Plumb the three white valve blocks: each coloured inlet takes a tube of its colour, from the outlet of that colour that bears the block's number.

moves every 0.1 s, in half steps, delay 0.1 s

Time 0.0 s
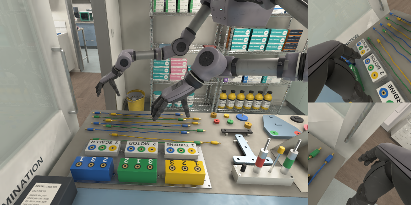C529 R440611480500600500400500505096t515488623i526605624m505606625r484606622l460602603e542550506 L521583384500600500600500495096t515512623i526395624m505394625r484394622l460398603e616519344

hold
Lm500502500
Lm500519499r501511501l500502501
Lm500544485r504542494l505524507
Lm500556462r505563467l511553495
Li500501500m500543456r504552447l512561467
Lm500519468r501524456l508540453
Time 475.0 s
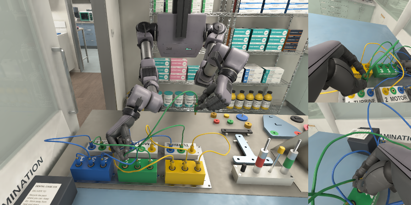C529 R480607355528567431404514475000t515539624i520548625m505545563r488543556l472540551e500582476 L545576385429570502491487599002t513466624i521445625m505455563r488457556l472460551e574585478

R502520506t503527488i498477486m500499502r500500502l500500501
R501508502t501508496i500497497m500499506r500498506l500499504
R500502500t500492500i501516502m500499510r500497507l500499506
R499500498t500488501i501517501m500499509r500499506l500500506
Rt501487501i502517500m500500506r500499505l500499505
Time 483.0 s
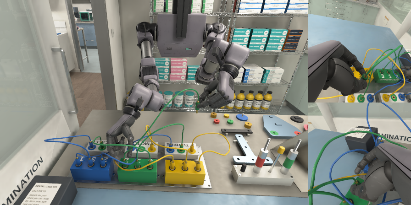C529 R480607356527571434404514476013t515527624i522567625m505544573r489540566l473538559e500580475 L545572381429570499486487598002t513466624i521445625m505455563r488457556l472460551e574580475

R490472524507500502500 L499478480500492500500
R484456531517500508500 L499478480498492501500
R479440539528500513500 L499478480498492499500
R479424543538500519500 L498478478499492498500
R488408541541496520500 L498478478500492500500
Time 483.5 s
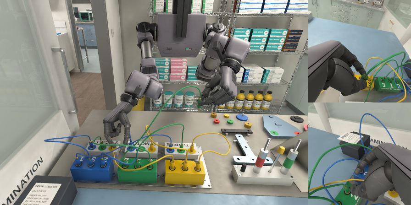C529 R476597365522581445403511478011t515528624i522565625m505544574r489540566l473538559e500580475 L545566375429570493478488597002t513466624i521445625m505455563r488457556l472460551e573575472

R503400532539492521500 L500478477500492500500
R528404519526486514500 L501478479500492500500
R552410502510478508500 L499478480500492500500
R570418491501474502500 L499478480500492500500
R579420485496472499500 L499478480500492500500
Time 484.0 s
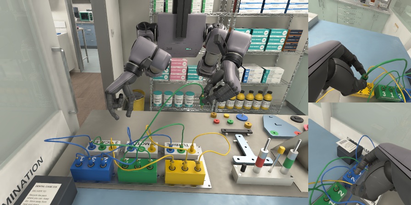C529 R481574371515593465405504468011t515528624i522565625m505544574r489540566l473538559e504566469 L545560369430570488472487595002t513466624i521445625m505455563r488457556l472460551e573568468

R578422483495474497500 L498476478498492501500
R572428482495474497500 L499480480500494500500
R561438488495478497500 L498482484500494500500
R541458491495484497500 L501488487
R524478496 L498494494
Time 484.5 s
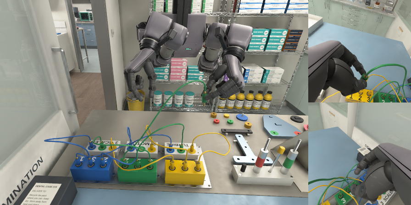C529 R500556367524591466414504449011t515528624i522565625m505544574r489540566l473538559e511554467 L544555364431570484466487593002t513466624i521445625m505455563r488457556l472460551e573561466

L499498498
hold
hold
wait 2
B499499496
B497497485
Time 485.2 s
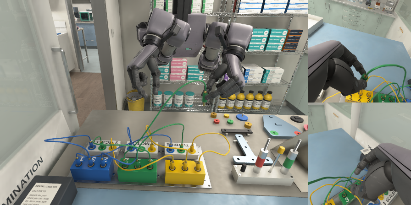C529 R502554367526590466415504447011t515528624i522565625m505544574r489540566l473538559e512552466 L544554364431570484466487593002t513466624i521445625m505455563r488457556l472460551e573560465

B495495469
B492493453
B490491440
B489490432
R500500500 B488489426
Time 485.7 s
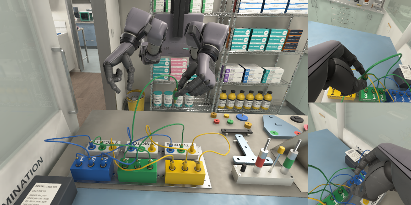C529 R477554377521590463409504458011t515528624i522565625m505544574r489540566l473538559e499553475 L519554369429570493478487597002t513466624i521445625m505455563r488457556l472460551e560560466

B487488424
B487488425
B488489431
B490491440
B492493451
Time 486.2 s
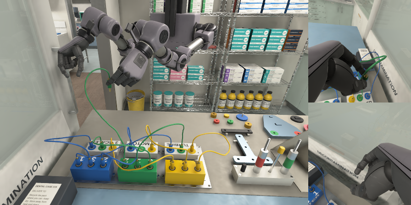C529 R427554408511590458402504483011t515528624i522565625m505544574r489540566l473538559e474552497 L465554390430570511503487599002t513466624i521445625m505455563r488457556l472460551e531560473

B494495463
B497497480
hold
hold
hold
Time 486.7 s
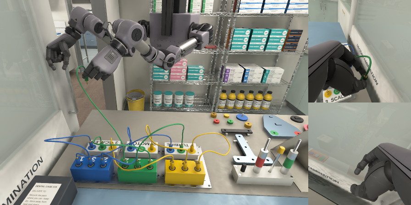C529 R409554425506590457400504494011t515528624i522565625m505544574r489540566l473538559e466552508 L445554403432570519514487598002t513466624i521444625m505455563r488457556l472460551e519560478

hold
hold
Lt501491498
L502500499
R506508498498496499500 L514504496500490500500
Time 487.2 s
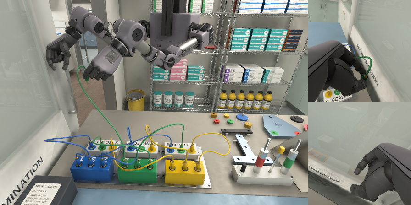C529 R410554425506590458400504494011t515528624i522565625m505544574r489540566l473538559e466552508 L446554402431570519514487598002t513466624i521444625m505455563r488457556l472460551e519560478

R513518494497490497500 L532510489500478500500
R523532494494480493500 L554520485502462499500
R528540490492474492500 L573526478502450501500t503491497i499509497
R532546489490472492500 L581530476502444501500t503488496i499511495
R534548487490470492500 L584530473502440499500t504486495i499514494
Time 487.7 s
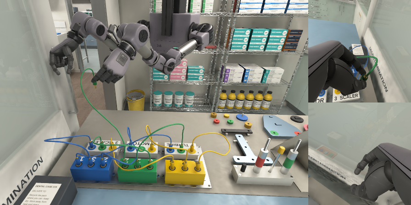C529 R414559423515588455402507482011t515528624i522565625m505544574r489540566l473538559e467559509 L456557399429570503491487599001t512466624i521444625m505455563r488457556l472460551e520568481

R534546487489470491500 L582530474502440499500t504485495i499516493
R532546487489472491500 L580534474502440499500t505483494i499517492
R532546489489472491500 L574552476502440499500t505481493i499519491
R534546489489472491500 L568568477502440499500
R534546487489470491500 L561592479502440499500
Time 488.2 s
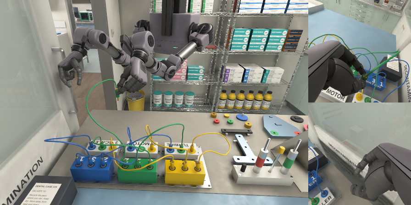C529 R422570420531583454409511459011t515528624i522565625m505544574r489540566l473538559e468570513 L475565392434570471447485584000t512465624i521445625m505455563r488457556l472460551e522578486

R534548487492470492500 L554608483502442499500
R534546487490470492500 L548620485502444499500t506484494i499517492
R532546487489472491500 L542620486502448499500t505490497i499511496
R529542486491474490500 L532614489500460500500t505493498i499508497
R525538487492476492500 L519602493500478500500
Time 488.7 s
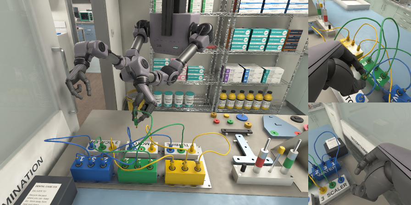C529 R433583417551575458426513434011t515528624i522565625m505544574r489540566l473538559e468577517 L491594386459571442411483543000t512465624i521445625m505455563r488457556l472460551e526586489

R521528492495482495500 L507578496500490500500
R514518496495490497500 L502550499
R505508496498494499500 L500524500
L500508500
hold
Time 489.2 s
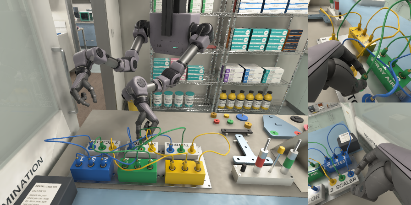C529 R438589415560571462437513423011t515528624i522565625m505544574r489540566l473538559e466579518 L494611385466571438407484533002t513466624i521444625m505455563r488457556l472460551e529590490

R500500500
hold
hold
hold
R501500498 L499498498
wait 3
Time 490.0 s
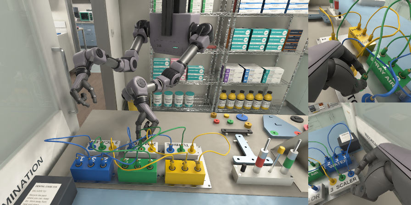C529 R438589415560571463437513423011t515528624i522565625m505544574r489540566l473538559e466578518 L494611384465570438407484533002t513466624i521444625m505455563r488457556l472460551e529589490

L501506502
L502512501
L502516501
L500516500
L500516500
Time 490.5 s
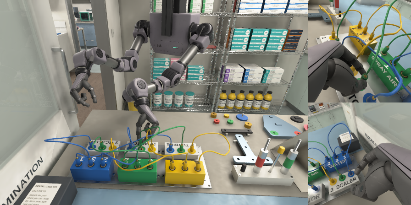C529 R438589415560571463437513423011t515528624i522565625m505544574r489540566l473538559e466578518 L494613384465570438407484533002t513466624i521444625m505455563r488457556l472460551e530590490

L500514500
L500510500
L500506500
L500504500
hold
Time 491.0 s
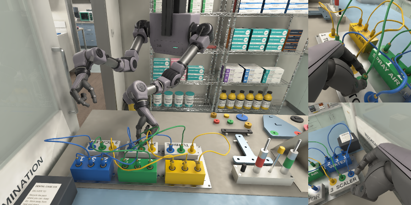C529 R438589415560571463437513423011t515528624i522565625m505544574r489540566l473538559e466578518 L494616384466570438407484533002t513466624i521444625m505455563r488457556l472460551e530591490

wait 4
L500502500
hold
hold
L500506500t502490497i499511496
L502510499t502489497
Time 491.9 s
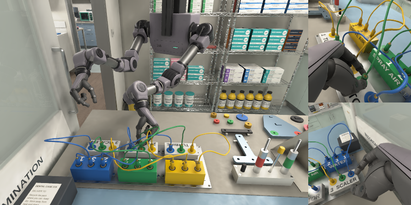C529 R438589415560571463437513423011t515528624i522565625m505544574r489540566l473538559e466578518 L494616384465570438407484533002t513466624i521444625m505455563r488457556l472460551e530591490

L502514501t502488497i499512495
L502518501t503485496i499515494
R501500502 L503520503t503482494i499517492
L503524503t503479492i498518491
L504526505t503476491i498520490
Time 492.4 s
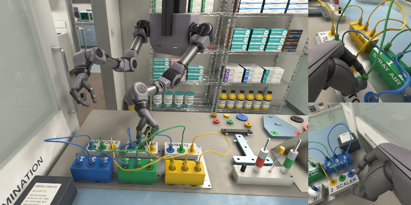C529 R438589415560571462437512423011t515528624i522565625m505544574r489540566l473538559e466578518 L495618384465570438407483533001t513467624i521446625m505455563r488457556l472460551e531591491

L503524503t504474490i498522489
Li498521489
hold
Li498522489
hold
Lt504480493i499517492
L501514502t501493498i499506497
L501508502t500501500i500499500
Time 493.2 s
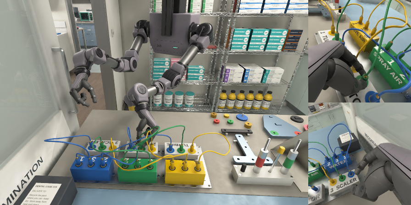C529 R438589415560571462437512423011t515528624i522565625m505544574r489540566l473538559e466578518 L495619384465569437407483533001t513467624i521447625m505455563r488457556l472460551e531592491

L498500501
L496492501i500499500
L496482499499500498500t500501500
L496478499t500503500i500498500
L496478501499500498500t501505500i501493500m500501503r500501503l500501502
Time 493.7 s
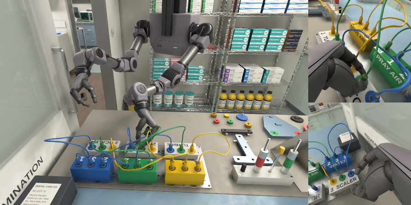C529 R438589415560571463437513423011t515528624i522565625m505544574r489540566l473538559e466578518 L494617384466571438407484533005t513469624i521444625m505455563r488457556l472460551e530591490

L496482501t502503500i501492500m500500506r500502506l500502505
L498488501t502500500m500500506r500503507l501502506
Li500498500m500500506r500501506l500501505
L500500500m500501505r500500504l500500504
Lm500501505
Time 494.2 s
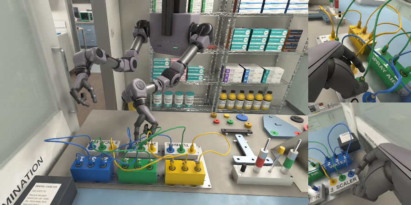C529 R438589415560571463437513423011t515528624i522565625m505544574r489540566l473538559e466578518 L494614384466571438407485533011t514472624i522436625m505456569r489460563l473462557e529590490

Lt500498500r500500502l500500502
Lt501495500i500503500
L499502502
Lt500496500
L501504502t500496500i500503500
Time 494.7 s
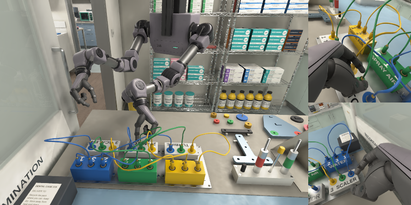C529 R438589415560571463437513423011t515528624i522565625m505544574r489540566l473538559e466578518 L493614385466571438407485533005t515468624i522438625m505457574r489460566l473462560e529590490

L500504500t500496500
L500506500t500496500i500503500
L500508500t500496500i500503500
L502512501t500496500i500503500
L504514501t499500500i500500501
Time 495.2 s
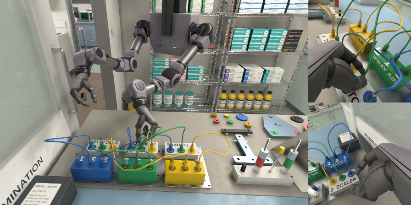C529 R438589415560571463437513423011t515528624i522565625m505544574r489540566l473538559e466578518 L493615385466571438407485533000t515463624i521442625m505457574r489460566l473462560e529590490

L504518501499500498500t501488495i499510496m500500499r500500499l500500499
L505524503t502475489i498522489m500500497r500500497l500500497
L505526505t504465482i498531482
L505530505i498529483m500500497r500500497
L506534507i498529483m500500497r500500497l500500498
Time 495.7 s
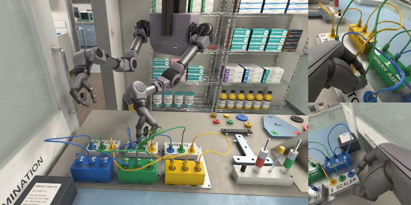C529 R438589415560571462437512423011t515528624i522565625m505544574r489540566l473538559e466578518 L494616384466570437407485533000t516463624i521444625m505457572r489460564l473462558e530591491

L508540508m500500497l500500498
L508544508m500500497r500500497l500500498
Lm500500497r500500497l500500498
hold
Lm500500497r500499497l500499498
